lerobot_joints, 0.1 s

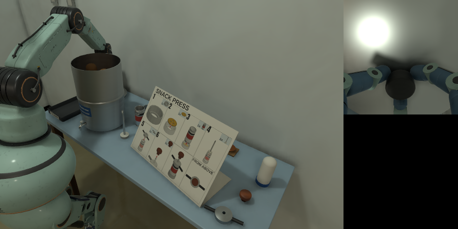R joints -2 55 69 -1 46 40, 599 22 37, 1 0 -100, 79 -61 1, 28, tips 0 -23 145, 19 11 145, -19 10 145. Torso joints 245. Base. Camera -567 -616 727, 81 16 -56, 22 -97 4
{"j1.pos": -2.1, "j2.pos": 54.7, "j3.pos": 69.4, "j4.pos": -0.7, "j5.pos": 46.2, "j6.pos": 40.1, "grip.pos": 20, "thumb_x.pos": 0.0, "thumb_y.pos": -23.0, "thumb_z.pos": 145.1, "index_x.pos": 19.5, "index_y.pos": 10.8, "index_z.pos": 145.2, "middle_x.pos": -18.6, "middle_y.pos": 10.1, "middle_z.pos": 145.1, "t1.pos": 244.7, "forward.pos": 0.0, "left.pos": 0.0, "turn_left.pos": 0.0}

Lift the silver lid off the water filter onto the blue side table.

{"j1.pos": -2.1, "j2.pos": 54.6, "j3.pos": 69.5, "j4.pos": -0.9, "j5.pos": 46.2, "j6.pos": 40.3, "grip.pos": 25, "thumb_x.pos": 0.0, "thumb_y.pos": -29.0, "thumb_z.pos": 145.6, "index_x.pos": 24.9, "index_y.pos": 13.8, "index_z.pos": 145.7, "middle_x.pos": -23.6, "middle_y.pos": 13.6, "middle_z.pos": 145.5, "t1.pos": 244.7, "forward.pos": 0.0, "left.pos": 0.0, "turn_left.pos": 0.0}
